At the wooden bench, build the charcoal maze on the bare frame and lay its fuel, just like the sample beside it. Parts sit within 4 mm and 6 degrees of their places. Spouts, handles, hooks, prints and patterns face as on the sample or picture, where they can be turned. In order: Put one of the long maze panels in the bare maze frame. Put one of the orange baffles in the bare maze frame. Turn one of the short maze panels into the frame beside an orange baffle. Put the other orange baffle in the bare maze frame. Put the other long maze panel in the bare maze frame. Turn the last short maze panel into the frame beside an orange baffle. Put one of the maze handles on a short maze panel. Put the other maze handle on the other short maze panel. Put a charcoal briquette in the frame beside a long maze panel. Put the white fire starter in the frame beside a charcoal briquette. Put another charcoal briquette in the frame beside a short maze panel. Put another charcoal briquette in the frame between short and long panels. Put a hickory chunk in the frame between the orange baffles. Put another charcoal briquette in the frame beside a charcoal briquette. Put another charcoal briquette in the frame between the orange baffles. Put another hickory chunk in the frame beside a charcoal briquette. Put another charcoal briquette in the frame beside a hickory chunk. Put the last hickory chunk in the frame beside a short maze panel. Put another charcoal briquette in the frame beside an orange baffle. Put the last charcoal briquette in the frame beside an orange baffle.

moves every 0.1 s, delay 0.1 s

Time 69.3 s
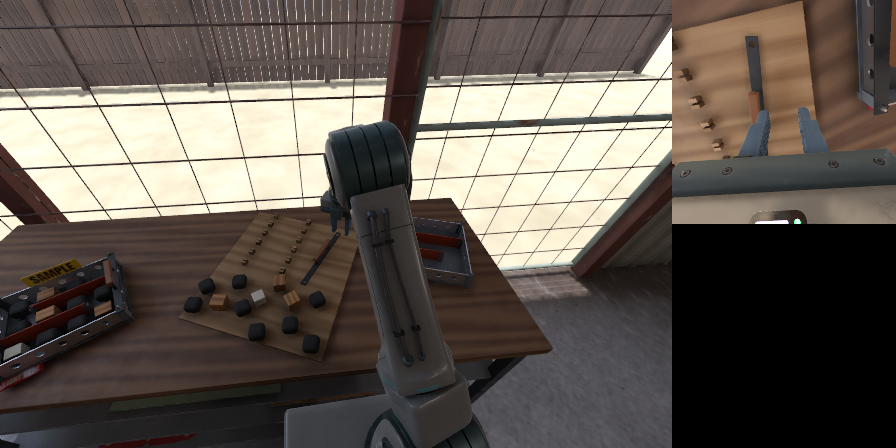C542 R504649405501600500592500461031e508547328

R476515493500503500500
R490507497
hold
hold
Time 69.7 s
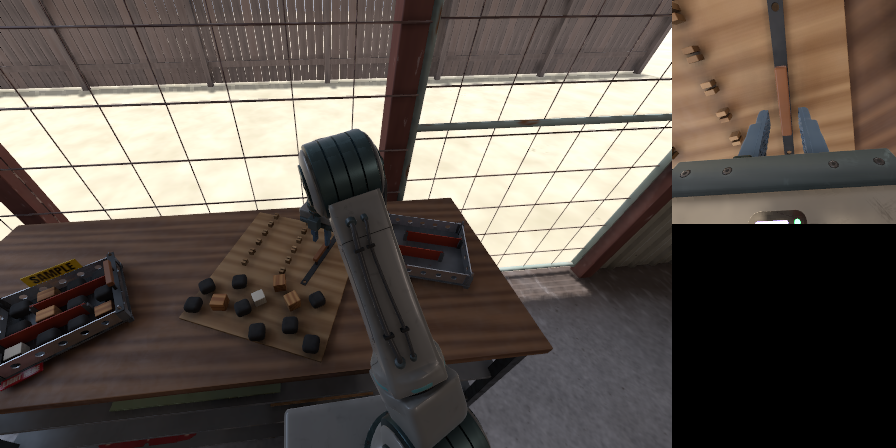C542 R489656401501600500589499455031e501549328

hold
hold
R500510500
R500520500
